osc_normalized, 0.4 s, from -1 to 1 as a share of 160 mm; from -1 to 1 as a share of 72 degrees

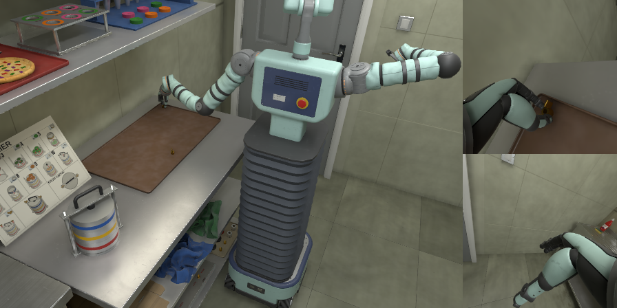R 458 -383 1169, 22 27 -94, 77 -63 0, 81, tips 13 -10 103, 18 89 104, 3 90 105. L 151 764 879, 0 0 -100, -44 -90 0, 4, tips 13 -27 104, 13 -50 105, 5 -36 59. Base. Camera -1427 -329 1884, 75 32 -57, 41 -91 4

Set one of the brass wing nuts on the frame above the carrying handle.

[0.000, 0.000, 0.000, 0.000, 0.000, 0.000, -1.00, 0.000, 0.000, 0.000, 0.000, 0.000, 0.000, 0.000, 0.000, 0.000, -0.003, 0.000, 0.055, 0.000, 0.000, 0.000, 1.00, 0.000, 0.000, 0.000, 0.000, 0.000, 0.000, 0.000, -0.001, -0.019, 0.000, 0.000, 0.000]
